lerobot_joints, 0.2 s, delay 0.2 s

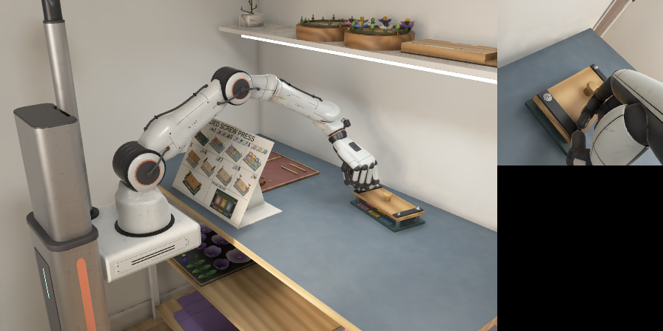R joints 4 53 64 -65 72 80, 790 -189 54, 1 -3 -100, 13 -99 3, 0, tips 25 51 155, 26 78 157, 9 63 92, -14 60 81, -31 59 74. Torso joints 516. Base. Camera -478 -1168 799, 57 72 -38, 78 -62 -1
{"j1.pos": 4.3, "j2.pos": 53.2, "j3.pos": 64.5, "j4.pos": -64.5, "j5.pos": 72.1, "j6.pos": 80.0, "grip.pos": 0, "thumb_x.pos": 24.9, "thumb_y.pos": 50.7, "thumb_z.pos": 154.5, "index_x.pos": 26.0, "index_y.pos": 78.2, "index_z.pos": 157.1, "middle_x.pos": 9.3, "middle_y.pos": 63.3, "middle_z.pos": 91.6, "ring_x.pos": -14.2, "ring_y.pos": 60.0, "ring_z.pos": 81.4, "little_x.pos": -31.2, "little_y.pos": 58.8, "little_z.pos": 73.8, "t1.pos": 516.5, "forward.pos": 0.0, "left.pos": 0.0, "turn_left.pos": 0.0}

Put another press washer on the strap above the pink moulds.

{"j1.pos": 4.2, "j2.pos": 53.2, "j3.pos": 64.5, "j4.pos": -64.6, "j5.pos": 72.1, "j6.pos": 80.1, "grip.pos": 2, "thumb_x.pos": 24.8, "thumb_y.pos": 47.3, "thumb_z.pos": 154.6, "index_x.pos": 26.1, "index_y.pos": 81.2, "index_z.pos": 157.3, "middle_x.pos": 9.2, "middle_y.pos": 62.6, "middle_z.pos": 92.2, "ring_x.pos": -14.4, "ring_y.pos": 60.3, "ring_z.pos": 81.3, "little_x.pos": -30.7, "little_y.pos": 58.8, "little_z.pos": 73.7, "t1.pos": 516.5, "forward.pos": 0.0, "left.pos": 0.0, "turn_left.pos": 0.0}
